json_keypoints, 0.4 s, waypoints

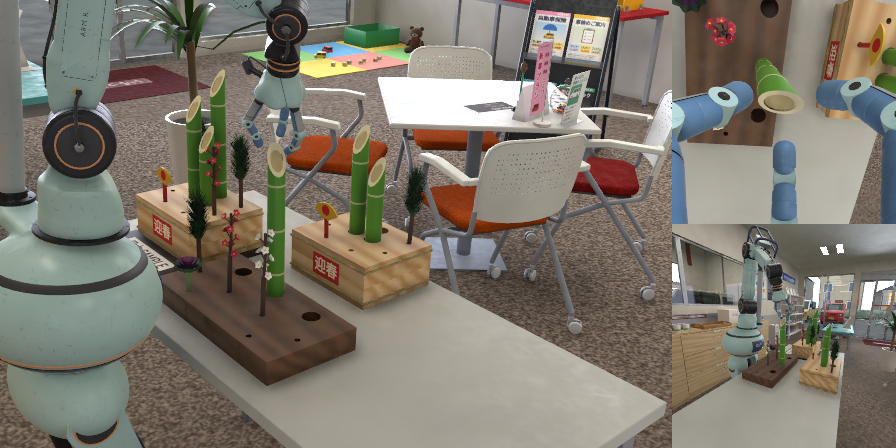R 344 -75 381, 10 27 -96, 94 -35 0, 49, tips 0 -32 146, 29 16 146, -28 17 146. Base. Camera -543 -1326 862, 59 71 -39, 78 -63 4
{"arm": {"points": [331.4, -108.1, 495.7, 311.3, -63.2, 380.9, 376.2, -87.5, 381.0], "thumb": [0.0, -32.0, 146.5], "index": [28.7, 16.3, 146.3], "middle": [-28.4, 16.7, 146.3]}, "base": [0.0, 0.0, 0.000]}

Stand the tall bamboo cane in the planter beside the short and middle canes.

{"arm": {"points": [330.7, -109.1, 432.4, 316.5, -66.6, 317.5, 369.6, -86.3, 317.6], "thumb": [0.0, -25.3, 145.0], "index": [20.4, 11.7, 143.9], "middle": [-20.1, 11.8, 144.0]}}
